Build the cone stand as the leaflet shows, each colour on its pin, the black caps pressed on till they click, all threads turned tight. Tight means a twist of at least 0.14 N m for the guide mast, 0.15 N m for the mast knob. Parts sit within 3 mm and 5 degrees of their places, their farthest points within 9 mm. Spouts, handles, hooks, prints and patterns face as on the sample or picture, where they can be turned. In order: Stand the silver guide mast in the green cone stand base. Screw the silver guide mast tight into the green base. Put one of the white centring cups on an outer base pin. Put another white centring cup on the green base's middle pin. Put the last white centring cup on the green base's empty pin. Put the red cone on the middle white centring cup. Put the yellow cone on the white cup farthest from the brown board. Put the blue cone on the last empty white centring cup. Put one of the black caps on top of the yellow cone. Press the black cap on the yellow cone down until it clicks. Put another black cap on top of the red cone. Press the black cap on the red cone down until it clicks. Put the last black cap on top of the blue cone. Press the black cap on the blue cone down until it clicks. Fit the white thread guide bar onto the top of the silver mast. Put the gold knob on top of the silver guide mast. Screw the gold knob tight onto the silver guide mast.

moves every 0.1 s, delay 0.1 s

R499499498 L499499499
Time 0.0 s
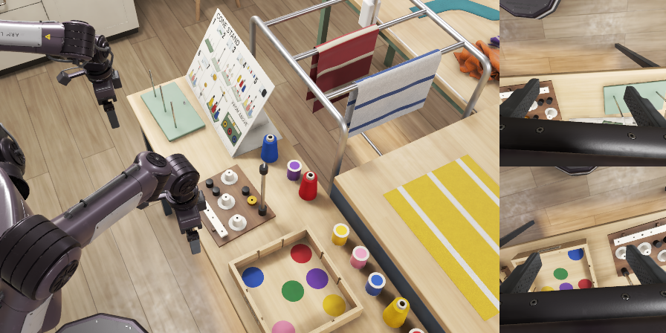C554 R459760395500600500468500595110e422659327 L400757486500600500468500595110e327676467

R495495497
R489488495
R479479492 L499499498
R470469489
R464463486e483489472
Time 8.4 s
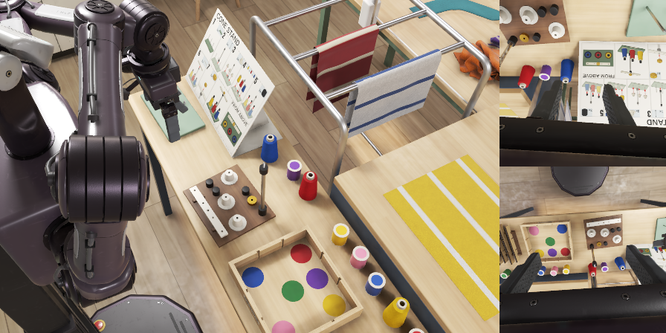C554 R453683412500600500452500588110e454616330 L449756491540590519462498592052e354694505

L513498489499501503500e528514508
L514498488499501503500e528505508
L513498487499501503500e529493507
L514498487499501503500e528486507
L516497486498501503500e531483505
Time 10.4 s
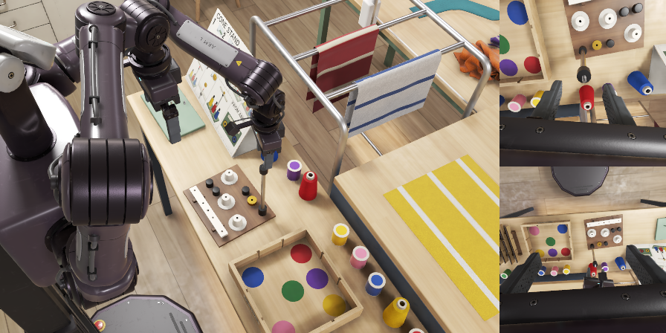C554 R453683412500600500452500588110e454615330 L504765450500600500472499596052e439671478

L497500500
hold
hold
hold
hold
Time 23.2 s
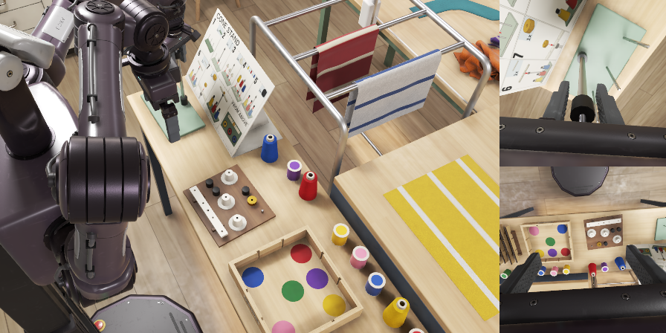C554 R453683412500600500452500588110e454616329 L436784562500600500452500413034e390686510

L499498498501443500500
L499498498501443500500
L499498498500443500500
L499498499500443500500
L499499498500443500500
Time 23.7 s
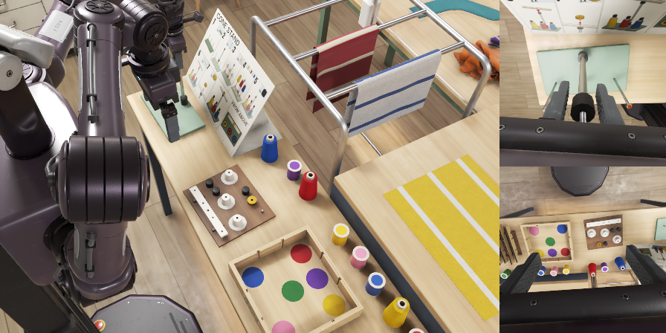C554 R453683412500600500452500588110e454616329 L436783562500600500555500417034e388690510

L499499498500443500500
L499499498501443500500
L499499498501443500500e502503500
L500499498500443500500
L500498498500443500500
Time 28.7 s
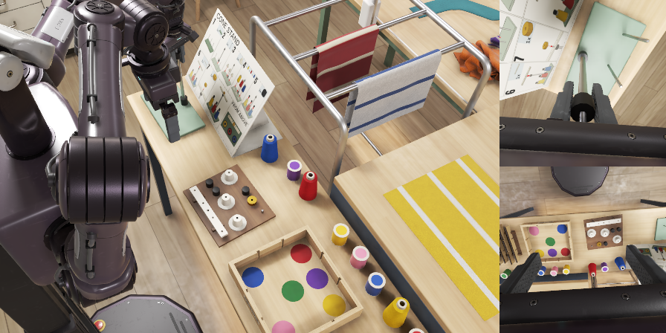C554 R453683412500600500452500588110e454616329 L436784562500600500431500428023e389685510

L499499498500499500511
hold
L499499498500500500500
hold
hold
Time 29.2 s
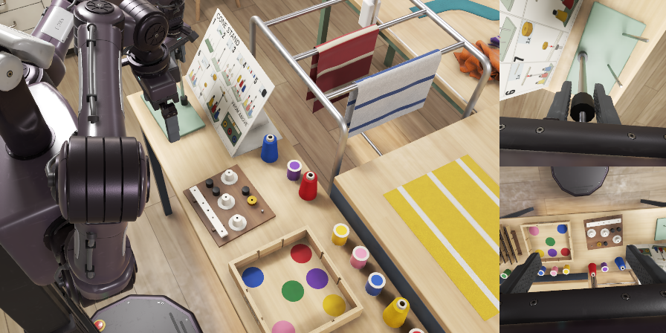C554 R453683412500600500452500588110e454616329 L436784562500600500431500427034e389685510

hold
L500498498500496500500
L500498498500476500500
L499499498500454500500
L498499498500445500500
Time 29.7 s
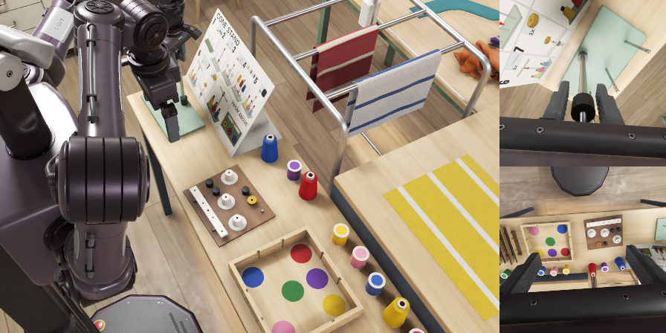C554 R453683412500600500452500588110e454616329 L436784562500600500461500408034e389687510

L499499498500443500500
L500499498500443500500
L500499498500443500500
L499498498501443500500
L499498498501443500500
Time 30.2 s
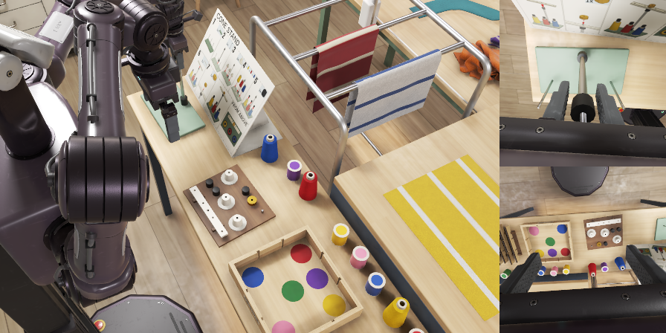C554 R453683412500600500452500588110e454616329 L436784562500600500564500423034e388691510

L499499498500443500500
L499499498500443500500e505503499
L500499498500443500500
L500498498500443500500
L499499498500443500500
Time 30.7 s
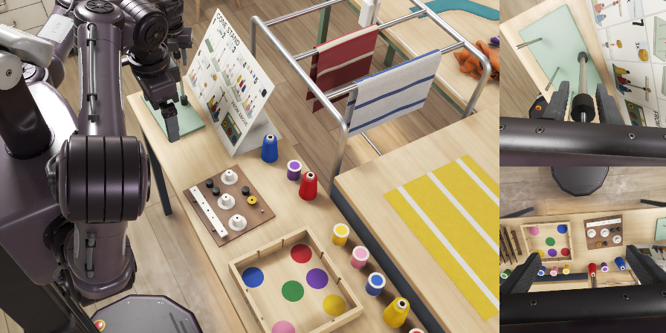C554 R453683412500600500452500588110e454616329 L436784562500600500598500521034e387693510

L499499498500443500500
L499499498500443500500e503502498
L499499498500443500500
L500498498500443500500e504500498
L500499497500443500500
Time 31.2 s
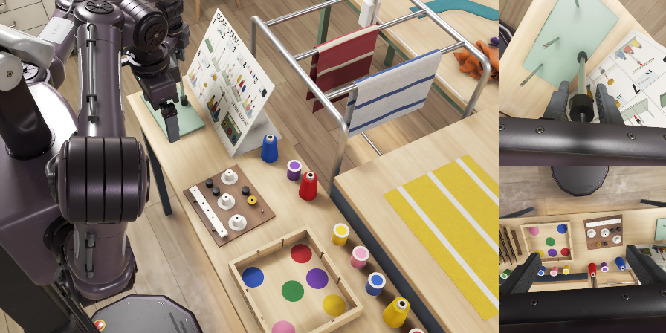C554 R453683412500600500452500588110e454616329 L435784562500600500527500596034e387695510

L500498498500443500500e505500499
L499499498500442500500
L500498498500443500500e504500498
L498499498500443500500
L500498498500443500500e504501498
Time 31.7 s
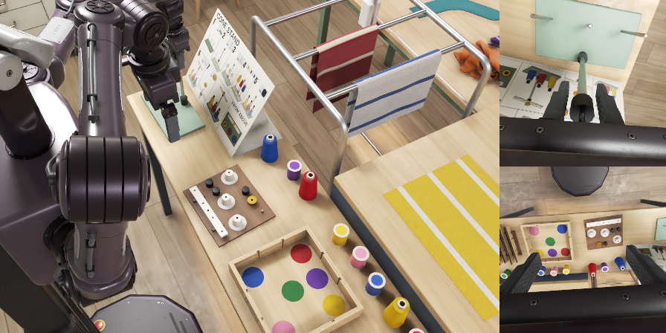C554 R453683412500600500452500588110e454616329 L436784562500600500427500568034e387695510

L498499498500447500479
L500498498500467500500
L499499498500488500500
hold
hold
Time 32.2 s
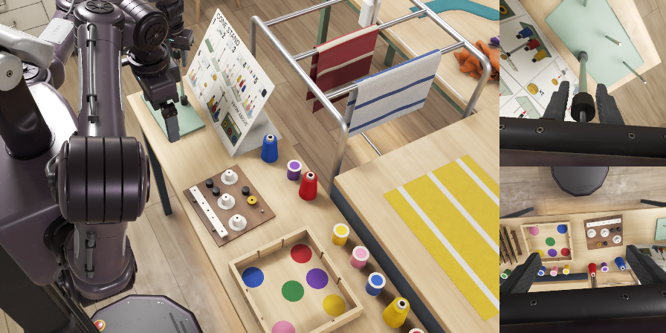C554 R453683412500600500452500588110e454616329 L436784562500600500403500523023e387696510

hold
L499499498500504500500
L499499498500524500500e505495499
L499499497500546500500
L499499498500556500500
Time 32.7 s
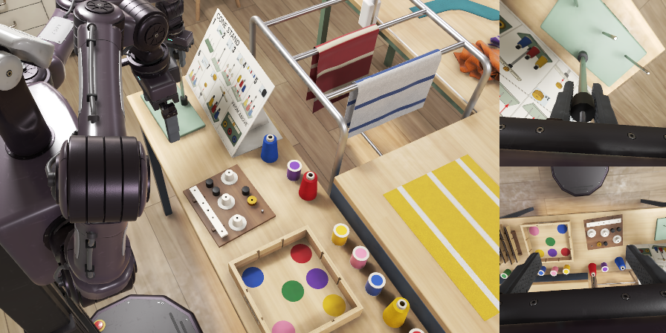C554 R453683412500600500452500588110e454616329 L436784562500600500417500556023e388694510

L498499498500557500500
L498499498500557500500
L498499498500557500500
L498499498500557500500e505494499
L498499498500557500500
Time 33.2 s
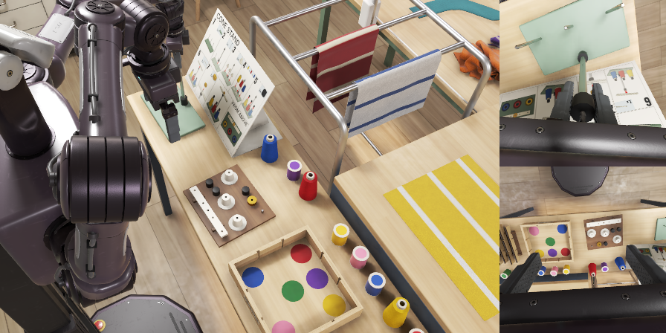C554 R453683412500600500452500588110e454616329 L436784562500600500511500599023e388691510

L498499498500557500500
L498499499500557500500
L498499499500557500500e507492498
L498499499500557500500
L499499499500557500500
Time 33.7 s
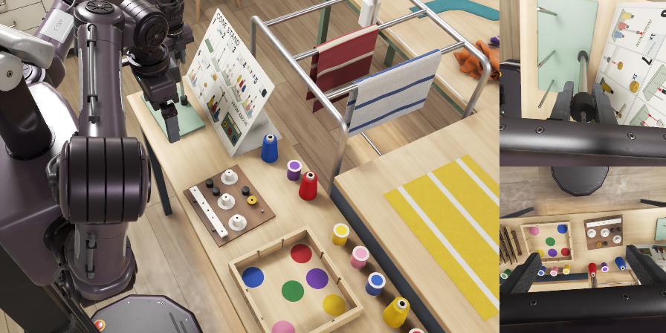C554 R453683412500600500452500588110e454616329 L436784562500600500593500536023e389687510

L499499499500557500500
L499499499500558500500e504502501
Re500500502 L499499499500558500500
L499499499500557500500e504503501
L499499499500557500500
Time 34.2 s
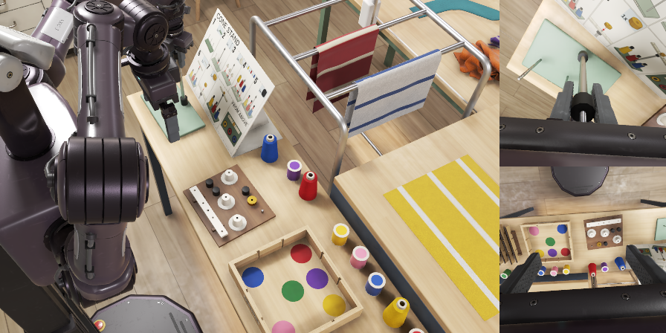C554 R453683412500600500452500588110e454616329 L436784562500600500575500434023e389686510

L499499499500557500500e503503501
Re501498503 L500499499500557500500
L499499499500557499500e502504500
L500499498500557500500
L500499498500557500500
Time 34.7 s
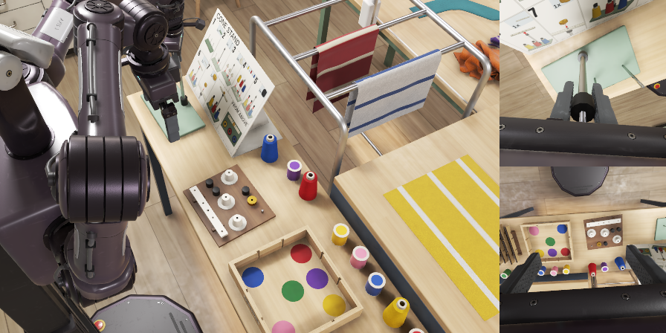C554 R453683412500600500452500588110e454616329 L436784562500600500476500403023e389686510

L500499498500554500500
L499499498500533500500
L499499498500511500500
L499499498500502500500
hold
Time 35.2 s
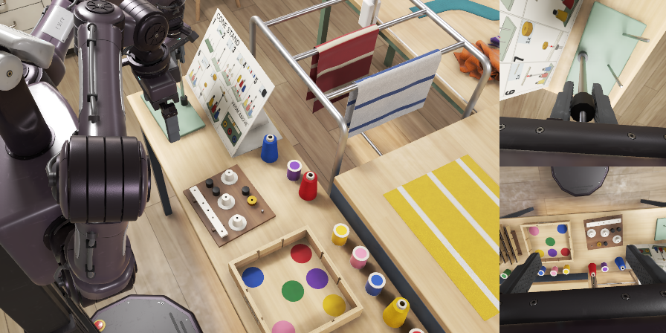C554 R453683412500600500452500588110e454616329 L436784562500600500431500428023e390684510

L499499498500500500511
hold
hold
hold
hold
hold
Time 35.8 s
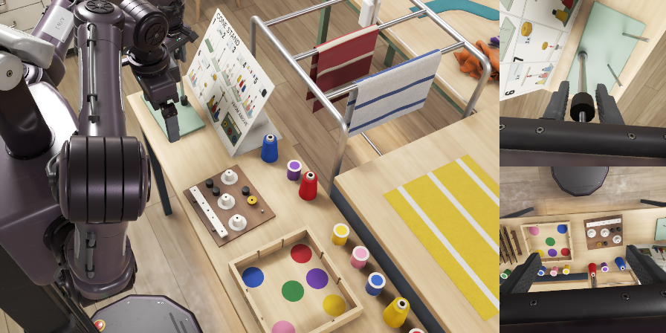C554 R453683412500600500452500588110e454616329 L436784562500600500431500427034e390684510

L500498498500496500500
L500498498500476500500
L499499498500454500500
L499499498500445500500
L499499498500443500500
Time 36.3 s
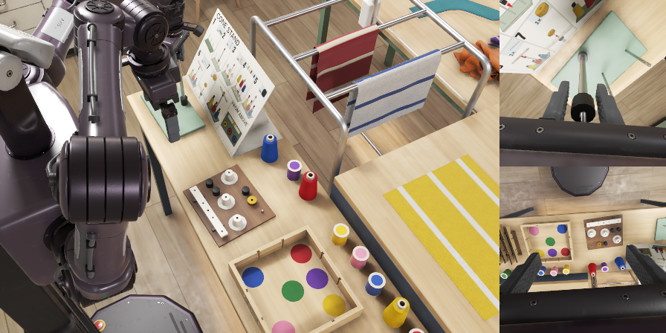C554 R453683412500600500452500588110e454616329 L436784562500600500482500402034e389687510

L499499498500443500500
L499499498501443500500
L499499498501443500500
L499498498500443500500
L500498498500443500500
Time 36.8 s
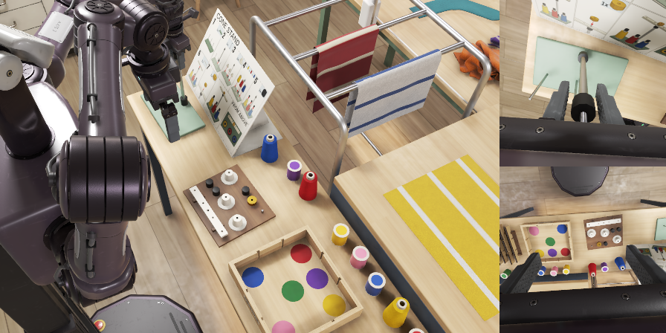C554 R453683412500600500452500588110e454616329 L436784562500600500579500439034e387691510

L500499498500443500500
L500499498500443500500e505504499
L499499498500443500500
L499498498500443500500
L498499498500442500500
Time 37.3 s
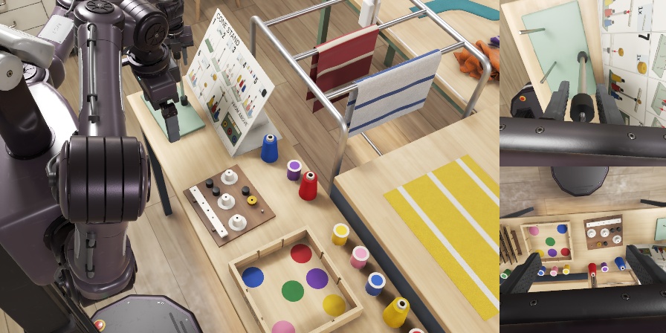C554 R453683412500600500452500588110e454616329 L436784562500600500591500542034e387694510

L499499498500443500500
L500499498500443500500e504501498
L500499498500443500500
L500498498500443500500e505501499
L499499497500443500500
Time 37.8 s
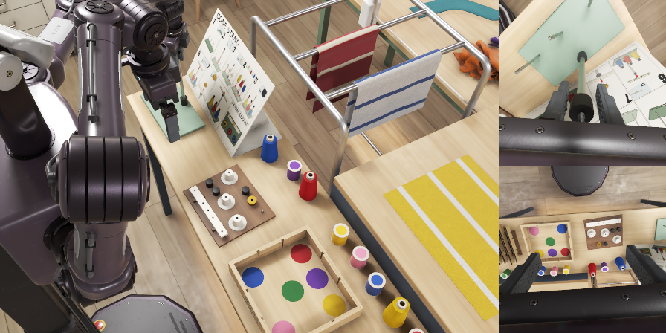C554 R453683412500600500452500588110e454616329 L436784562500600500505500600034e387695510

L500498498500443500500e504500498
L498499498500443500500
L499498498500443500500e504501499
L499499498500443500500
L500498498500447500479e505501499
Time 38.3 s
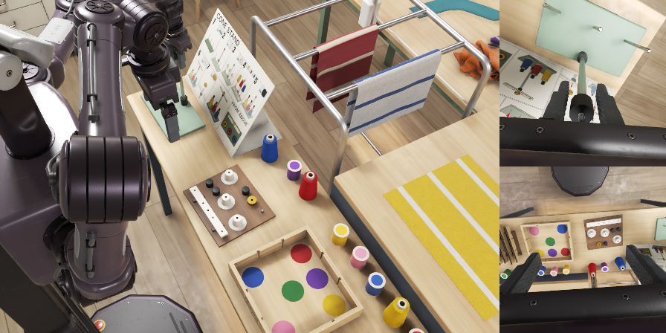C554 R453683412500600500452500588110e454616329 L436784562500600500414500551034e387696510

L499499497500467500500
L500498498500488500500
L499499498500498500500
hold
hold
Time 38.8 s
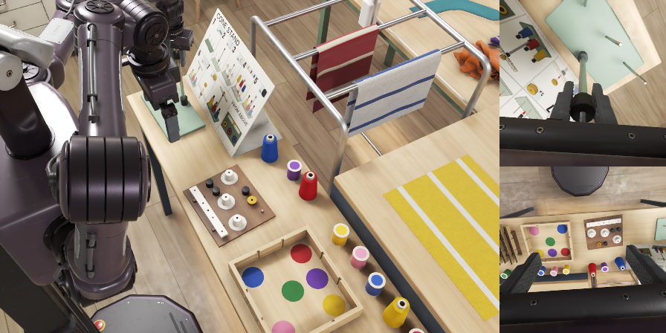C554 R453683412500600500452500588110e454616329 L436784562500600500403500523023e387696510

L499499498500504500500
L499499498500524500500
L499499498500546500500
L499499498500556500500
L499499498500557500500
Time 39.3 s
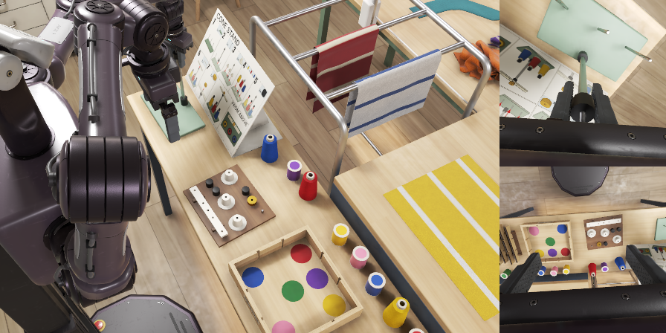C554 R453683412500600500452500588110e454616329 L436784562500600500431500573023e388694510

L499499498500557500500
L499499498500557500500e506493500
L499499498500557500500
L499499498500557500500
L499499498500557500500
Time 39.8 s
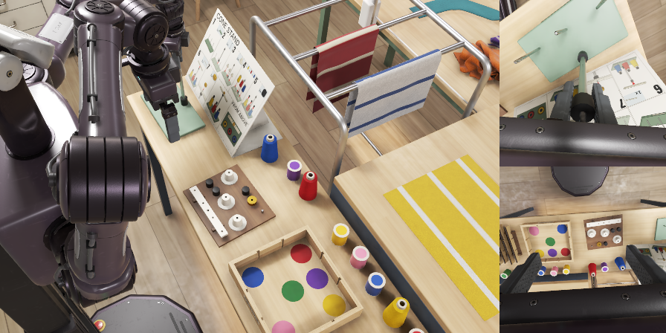C554 R453683412500600500452500588110e454616329 L436784562500600500532500595023e388691510

L499499498500557500500
L499499498500558500500
L499499499500557500500e507493499
L499499499500557500500
L499499499500557500500
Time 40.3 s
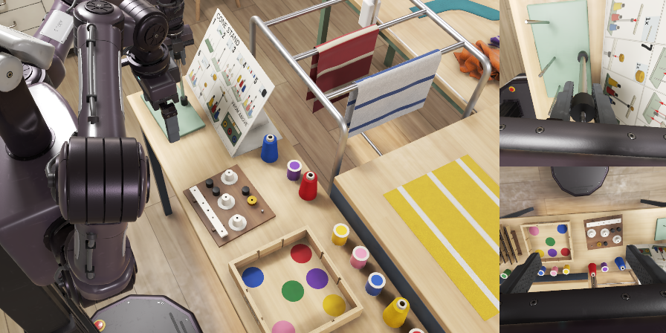C554 R453683412500600500452500588110e454616329 L436784562500600500599500515023e389687510

L499499499500557500500
L499499499500557500500e504501501
Re502497503 L499499499500557500500
L499499499500557500500e504501501
Re502498502 L499499498500557500500e502505500
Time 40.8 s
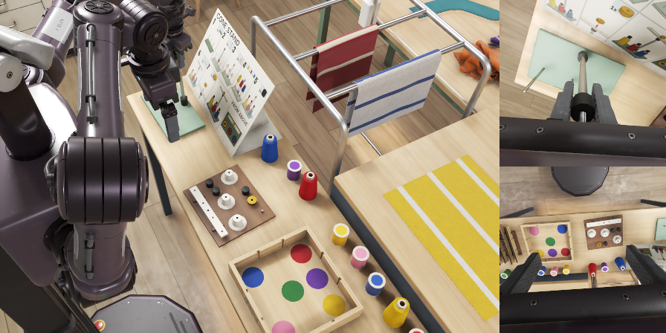C554 R453683412500600500452500588110e454616329 L436784562500600500559500419023e390686510

L499499498500557500500
L499499499500557500500e505501500
L499499498500558500500
L499499498500557500500e504501500
L499499498500553500500
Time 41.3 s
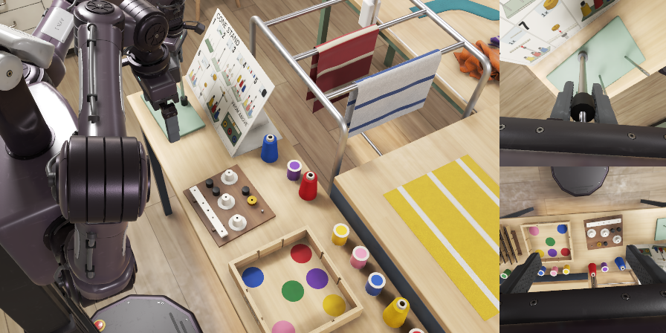C554 R453683412500600500452500588110e454616329 L436784562500600500456500410023e389686510

L499499498500533500500
L499499498500512500500
hold
hold
L499499498500500500511
hold
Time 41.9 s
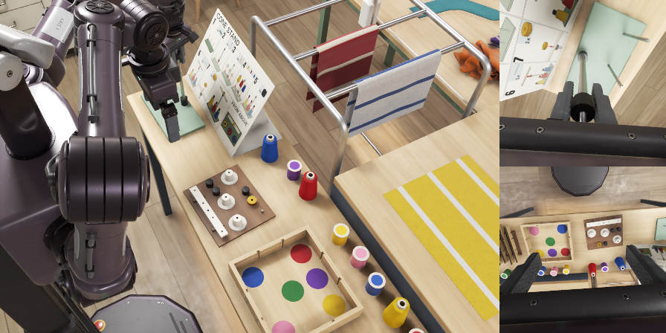C554 R453683412500600500452500588110e454616329 L436784562500600500431500428023e389685510

hold
hold
L500499498500496500500
L500499498500476500500
L500498498500455500500
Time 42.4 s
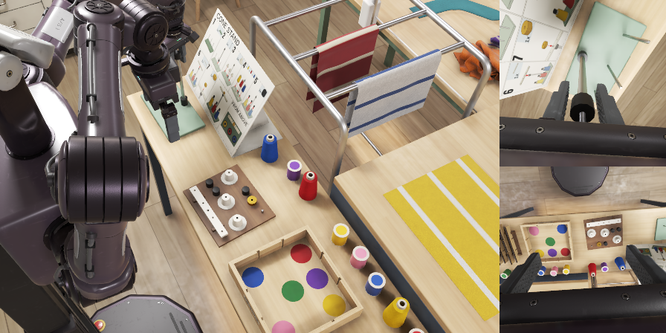C554 R453683412500600500452500588110e454616329 L436785562500600500443500418034e389686510

L499498498500445500500
L499499498500444500500
L499499498500444500500
L499499498501444500500
L499499498501444500500
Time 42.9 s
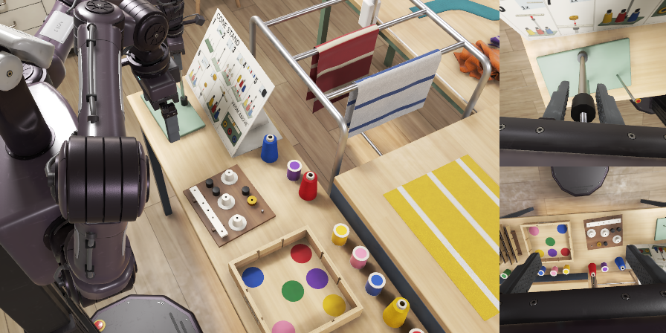C554 R453683412500600500452500588110e454616329 L436785562500600500544500410034e388690510

L499498498500444500500
L499498498500444500500
L500499498500444500500
L499499498500444500500
L500499498500444500500e504503498
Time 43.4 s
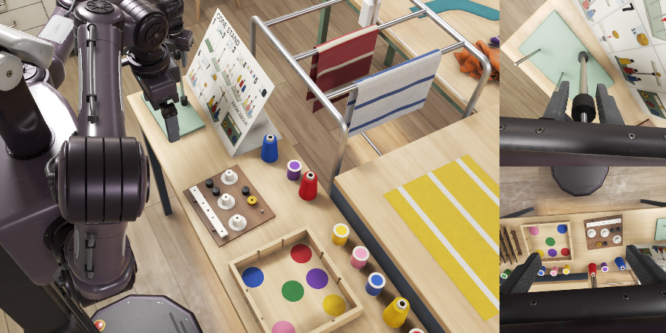C554 R453683412500600500452500588110e454616329 L436785562500600500600500496034e388694510

L499499498500444500500
L500498498501444500500
L499499498500444500500
L499499498500444500500e505501499
L499499498500444500500
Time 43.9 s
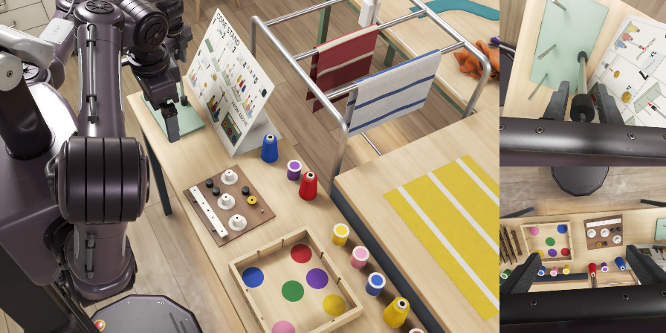C554 R453683412500600500452500588110e454616329 L436785562500600500552500586034e387695510

L500498498500444500500e504500498
L499498498500444500500
L500498498500444500500e504500498
L499499497500444500500
L499499498500448500479e504500499
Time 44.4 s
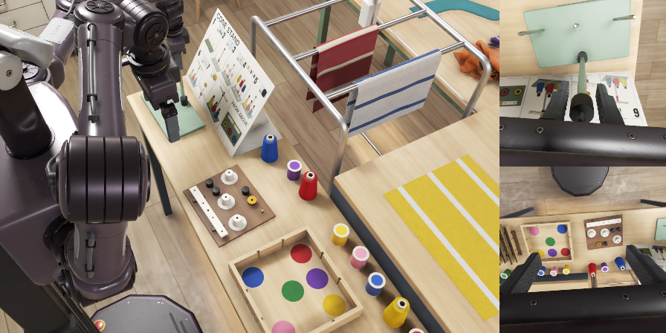C554 R453683412500600500452500588110e454616329 L436784562500600500450500587034e387696510

L498499498500468500500
L500498498500489500500
hold
hold
hold
L499499498500504500500
